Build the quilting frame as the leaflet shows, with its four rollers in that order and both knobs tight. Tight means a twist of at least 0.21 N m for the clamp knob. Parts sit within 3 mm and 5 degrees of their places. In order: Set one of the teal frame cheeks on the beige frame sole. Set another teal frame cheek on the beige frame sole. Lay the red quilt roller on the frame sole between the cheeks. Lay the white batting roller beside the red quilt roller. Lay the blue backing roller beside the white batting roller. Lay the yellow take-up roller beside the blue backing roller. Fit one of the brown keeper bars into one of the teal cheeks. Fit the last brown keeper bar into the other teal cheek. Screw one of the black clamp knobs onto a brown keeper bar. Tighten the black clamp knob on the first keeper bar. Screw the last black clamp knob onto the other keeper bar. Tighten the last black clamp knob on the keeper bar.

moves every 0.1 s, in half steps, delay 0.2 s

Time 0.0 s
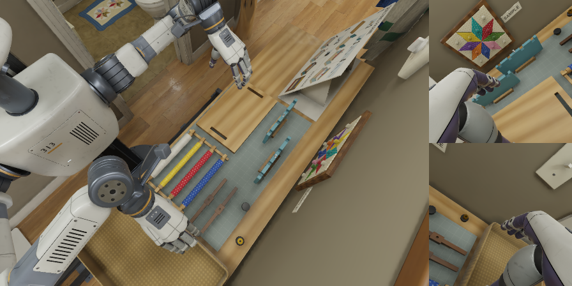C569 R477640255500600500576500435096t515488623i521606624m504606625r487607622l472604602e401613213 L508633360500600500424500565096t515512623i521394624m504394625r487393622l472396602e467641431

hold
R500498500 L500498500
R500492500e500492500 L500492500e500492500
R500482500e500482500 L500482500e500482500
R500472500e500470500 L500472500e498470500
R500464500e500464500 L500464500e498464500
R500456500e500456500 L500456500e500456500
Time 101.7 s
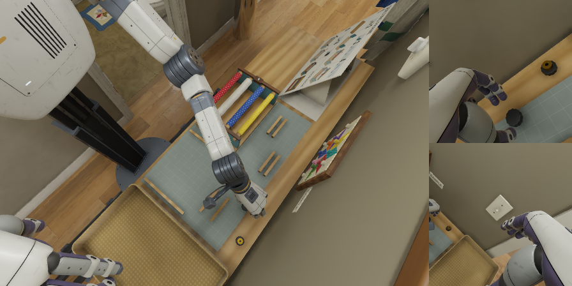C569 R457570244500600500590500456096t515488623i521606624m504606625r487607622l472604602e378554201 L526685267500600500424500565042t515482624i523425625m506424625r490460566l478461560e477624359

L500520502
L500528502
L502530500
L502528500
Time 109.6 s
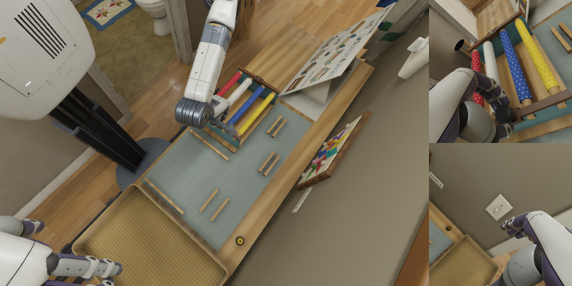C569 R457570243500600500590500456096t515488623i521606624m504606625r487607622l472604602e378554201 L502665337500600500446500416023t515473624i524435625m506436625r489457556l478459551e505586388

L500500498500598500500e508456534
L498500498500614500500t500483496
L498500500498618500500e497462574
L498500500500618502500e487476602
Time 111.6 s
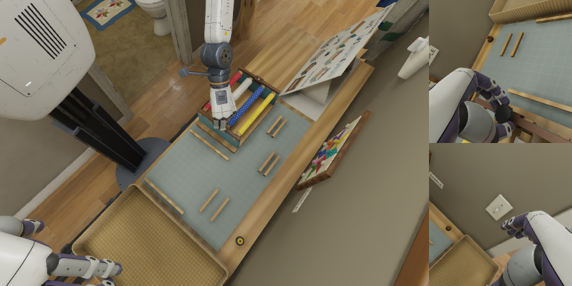C569 R457570243500600500590500456096t515488623i521606624m504606625r487607622l472604602e378554201 L501665337500600500486500599022t515472624i524435625m506435625r489457556l478459551e501559419

L500500500500516500500e504490488
L500502502500516500500e504492488
L500502500500516500500e502498494
L502502500500516500500e500502502
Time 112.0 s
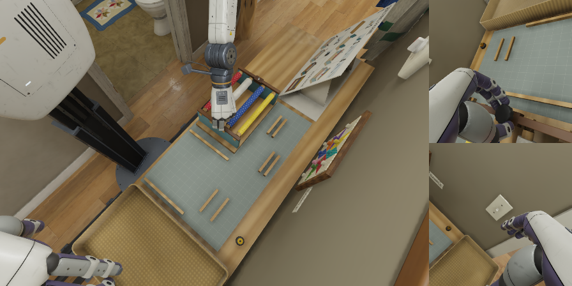C569 R457570243500600500590500456096t515488623i521606624m504606625r487607622l472604602e378554201 L501665337500600501495499600022t515472624i524435625m506435625r489457556l478459551e502557417

Re500502500 L502502500500518500500e500508504
L502500500498518500500e498514506
L500500498498518500500
L498500498498518500500
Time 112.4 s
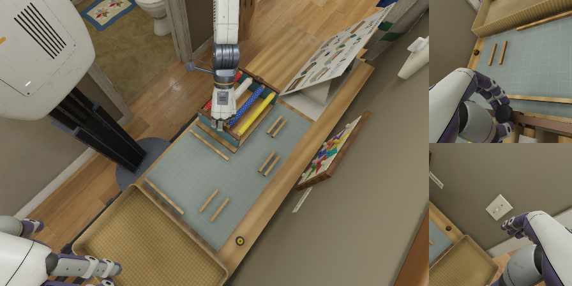C569 R457570243500600500590500456096t515488623i521606624m504606625r487607622l472604602e378554201 L501665337500600501507499600022t515472624i524435625m506435625r489457556l478459551e502557416

L500500498500518500500
L500500500500518500500
L500500500500518500500
L500500500500518500500
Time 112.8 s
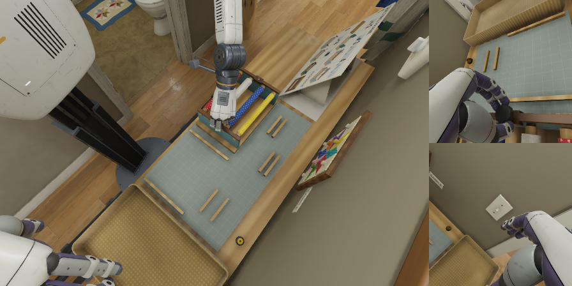C569 R457570244500600500590500456096t515488623i521606624m504606625r487607622l472604602e378554201 L501665337500600500519499598022t515472625i524435625m506436625r489457556l478459551e501563421

L500500498500518500500
L500500498498518500500
L500500500498518500500
L500500500500518500500
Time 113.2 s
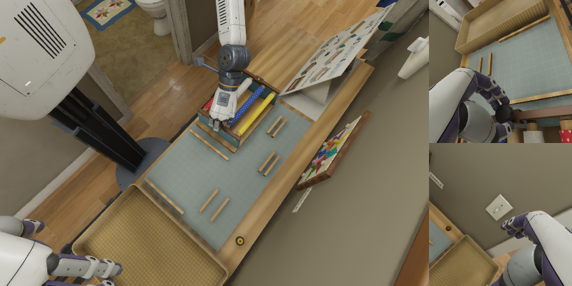C569 R457570243500600500590500456096t515488623i521606624m504606625r487607622l472604602e378554201 L501665337501600501532499595022t515472625i524435625m506436625r489457556l478459551e500568423

L500502498500526500500
L500502498500560500500
L500500500500596502500
L500502498500616502500e527524420
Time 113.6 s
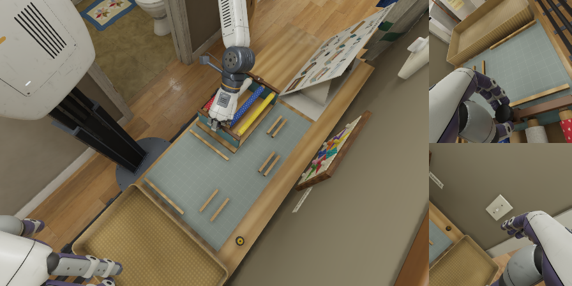C569 R457570243500600500590500456096t515488623i521606624m504606625r487607622l472604602e378554201 L501665337501600500547499588022t515472624i524435625m506435625r489457556l478459551e500571422

L500502498500618502500
L500500498502618500500
L500500498502620500500e519504398
L500500498502620500500
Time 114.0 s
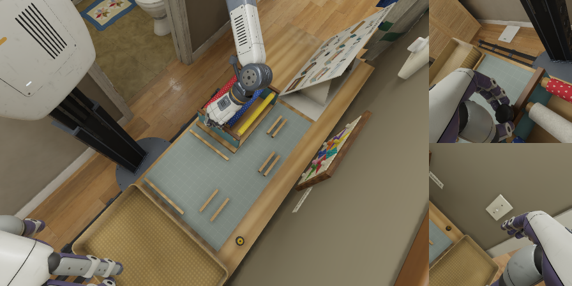C569 R457571243500600500590500456096t515488623i521606624m504606625r487607622l472604602e378554201 L501665337500600499595500530022t515472624i524435625m506435625r489457556l478459551e504576409

L500500500502620500500e509490406
L500500500502620500500
L500500500502620498500e501482424
L500500500502620498500e499478436
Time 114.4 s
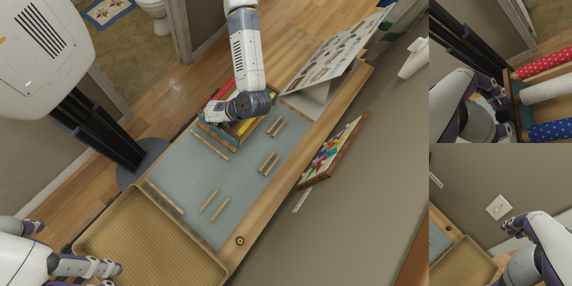C569 R457570243500600500590500456096t515488623i521606624m504606625r487607622l472604602e378554201 L501665337500600499587500450022t515472625i524435625m506435625r489457556l478459551e507576390

L500500500502614498500e499470446
L500500500502598500500
L502500500502572500500
L502500500500540500500
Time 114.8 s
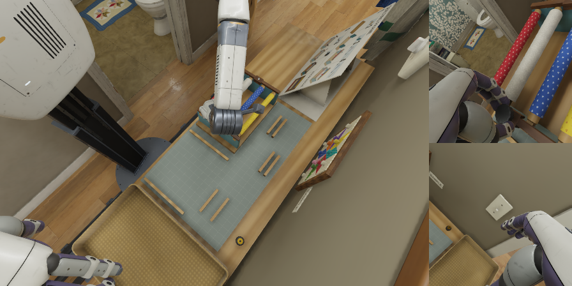C569 R457571243500600500590500456096t515488623i521606624m504606625r487607622l472604602e378554201 L501665336500600500524500403022t515472625i524435625m506436625r489457556l478459551e507572378

hold
hold
hold
Lt500484495m500509497
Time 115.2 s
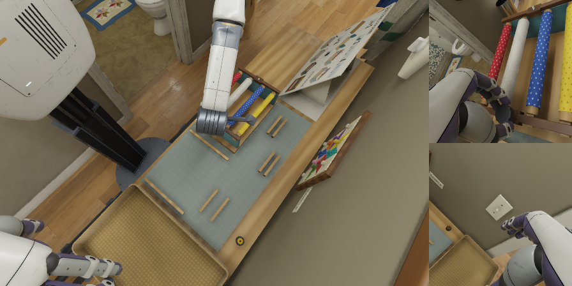C569 R457570243500600500590500456096t515488623i521606624m504606625r487607622l472604602e378554201 L501665337500600500499500400022t515472624i524435625m506435625r489457556l478459551e507570375

Lt500492498i499503499m500505499
L500500500500496500500t500501500i500499500m500500499
L500500500500482500500t500503500i500498500m500498500
L500502500500462500500t500504500i500496500m500496500
L500502500500428500500t500510500i500490500m500490500r500501502l500501502e500518516
L500500500500400500500t500508500r500501504l500501503
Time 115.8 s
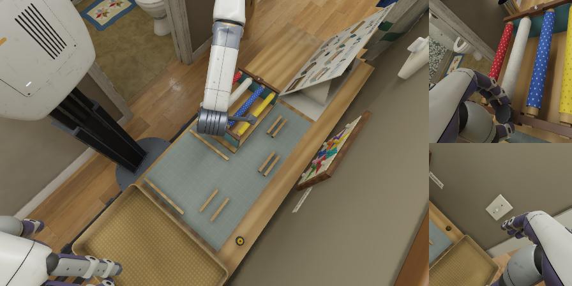C569 R457570243500600500590500456096t515488623i521606624m504606625r487607622l472604602e378554201 L501665337500600500504500400026t515474625i524434625m506434625r489457556l478459551e507570375

L500500500500384500500t500505500r501503505l501503504e501522548
L502502502500382500500t500501500r500501506l501501505
L502500502498382500500i499500500r500500504e501512568
L500500502498382500500r500500504l501500503
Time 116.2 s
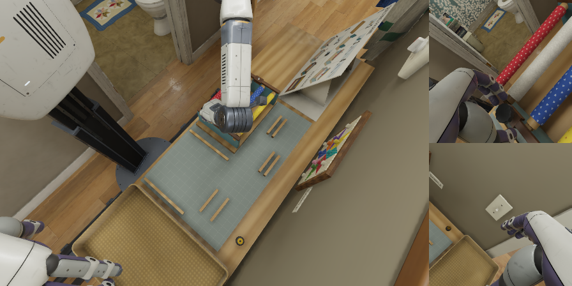C569 R457570243500600500590500456096t515488623i521606624m504606625r487607622l472604602e378553201 L501665336500600500569500428044t515483625i524424625m506424625r490460560l478461555e507576384

L500498500498380500500r500500502l500500502
L498500500498382500500r500500502l500500502e485502600
L498500502498382500500
L500500502500382500500e475488600
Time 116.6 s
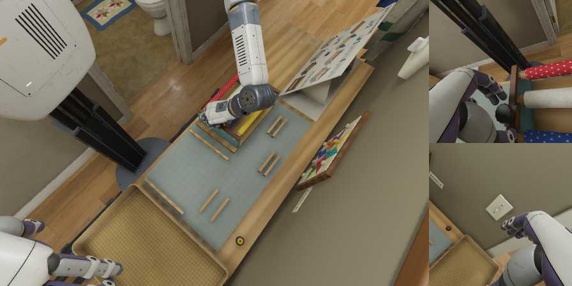C569 R457571243500600500590500456096t515488623i521606624m504606625r487607622l472604602e378554201 L502665336500600501600500492044t515483625i524424625m506424625r490460565l479461558e506577397

L498500502498382500500
L500498500498386498500e473472580
L498498500498408498500
L498498498498434498500
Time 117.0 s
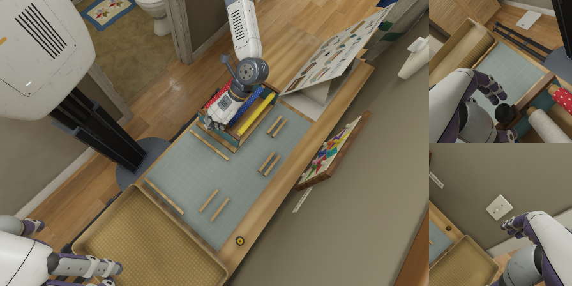C569 R457570244500600500590500456096t515488623i521606624m504606625r487607622l472604602e378554201 L502666337500600501574499568044t515483625i523424625m506424625r490459566l478461559e502575416

L498500498498452500500
L500500498498456500500e504464496
L500500500500456498500
L498500500500460498500e514448470
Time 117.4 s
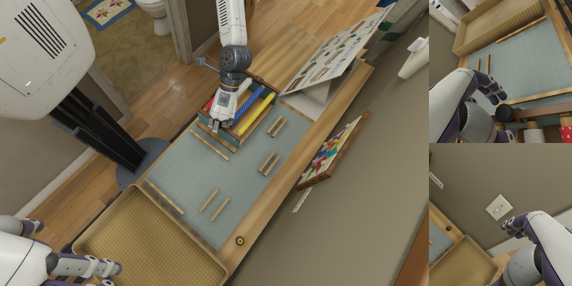C569 R457570243500600500590500456096t515488623i521606624m504606625r487607622l472604602e378554201 L502665337500600501530499596044t515483625i523424625m506424625r490459566l478461559e499570424

L496498498500470502500
L494500498500474502500
L500500500500474500500
L502500504500474500500
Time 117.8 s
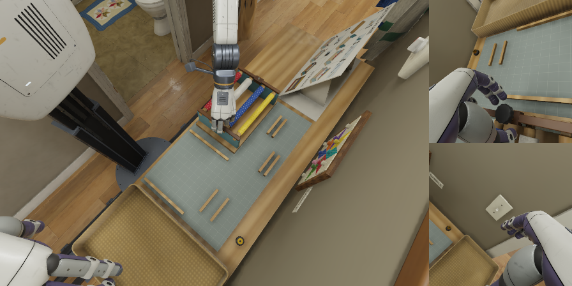C569 R457570243500600500590500456096t515488623i521606624m504606625r487607622l472604602e378554201 L501665336500600501503499600044t515483625i523424625m506424625r490459566l478461559e501562420

L504500504500474500500
L502500500500474498500
L500500498500474498500
L500500500500474500500
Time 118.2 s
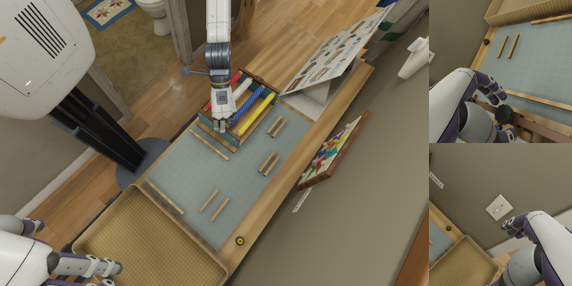C569 R457570244500600500590500456096t515488623i521606624m504606625r487607622l472604602e378554201 L501665337500600501483499599044t515483625i523424625m506424625r490459566l478461559e496573430

L500500500500462500500
L500502502500436500500
L500500500500412498500e486562500
L500500500498396498500
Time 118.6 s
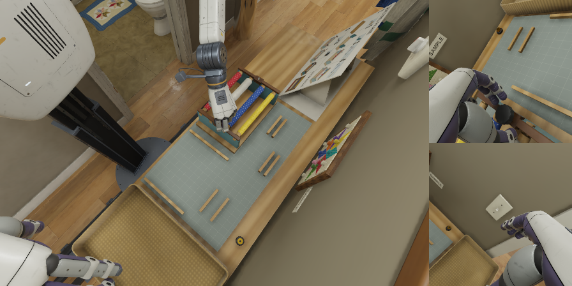C569 R457570243500600500590500456096t515488623i521606624m504606625r487607622l472604602e378554201 L501665336500600501460499592044t515483625i523424625m506424625r490459566l478461559e492581433

L500498496498388498500e509566446
L500500496500382500500
L500500496502382498500e517572406
L498502498502382500500
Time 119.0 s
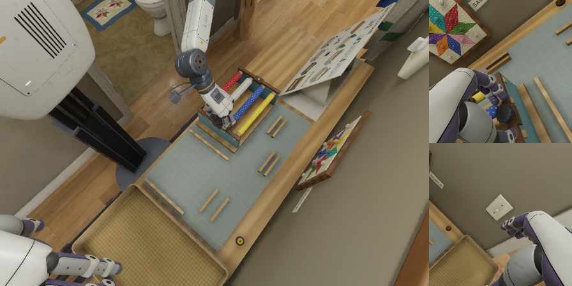C569 R457570244500600500590500456096t515488623i521606624m504606625r487607622l472604602e378554201 L501665337500600500414500551044t515483625i523424625m506424625r490459566l478461559e492591429

L498502498502384500500e501570400
L496502500502392500500
L496502498502404502500e517508416
L496502498502414502500e541458419
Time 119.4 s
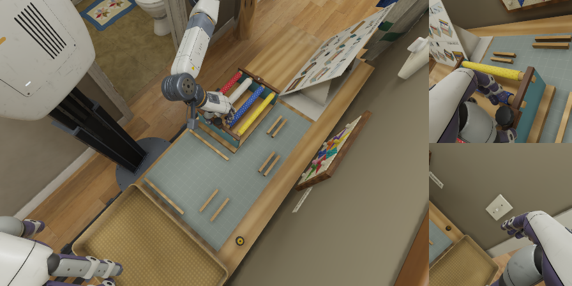C569 R457570243500600500590500456096t515488623i521606624m504606625r487607622l472604602e378554201 L502665337500600499407500462044t515483625i523424625m506424625r490459566l478461559e492608407

L502498498504428500500e545440431
L500498500504444500500e527460454
L500498500502470502500
hold
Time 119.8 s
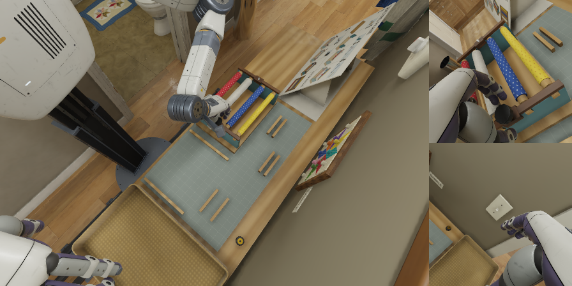C569 R457571243500600500590500456096t515488623i521606624m504606625r487607622l472604602e378554201 L501665336501600500442501418044t515483625i523424625m506424625r490459566l478461559e499601394

hold
hold
L498502498t500496500i500503500m500503501
L498502496500500502500t500494500i500505500m500504501
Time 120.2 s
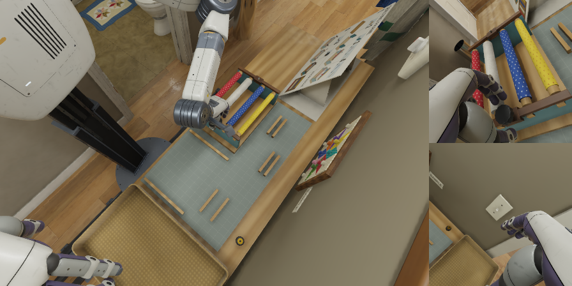C569 R457570244500600500590500456096t515488623i521606624m504606625r487607622l472604602e378554201 L501665337500600500449500414044t515483625i523424625m506424625r490459566l478461559e499600393

Lm500505500
Lt500495500i500505500m500506500
Lt500495500i500504500m500506500
Lt500495500i500504500m500505500
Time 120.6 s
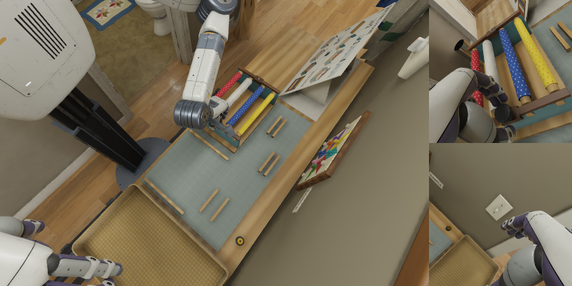C569 R457570243500600500590500456096t515488623i521606624m504606625r487607622l472604602e378554201 L501665336500600500449500414035t515478625i523429625m506428626r490459566l478461559e499600393

L500500500500502500500t500495500i500505500m500506500
L500500500500504500500t500495500i500505500m500501500
L500500500500510500500t500495499i500501500m500502499
L500500500500520500500t501489497i499503499m500505498r500500498l501500498
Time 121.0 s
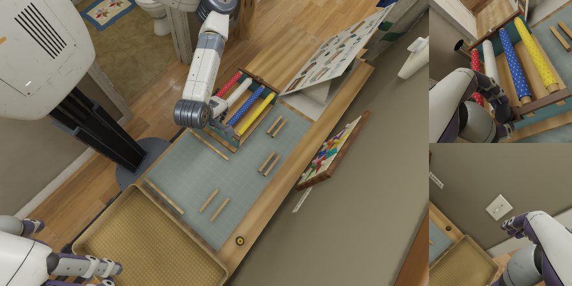C569 R457570243500600500590500456096t515488623i521606624m504606625r487607622l472604602e378554201 L501665336500600500448500414025t515473625i524434626m506434626r490459566l478461559e499600393

L500500500498542500500t501483494i499507497m500509496r500500497e508476516
L500500502498568500500i499509497l501500497
L502500502498594500500t500483495i499510497m500510496r500500497
L502498502500610500500i499509498r500500497l501500498e511444564
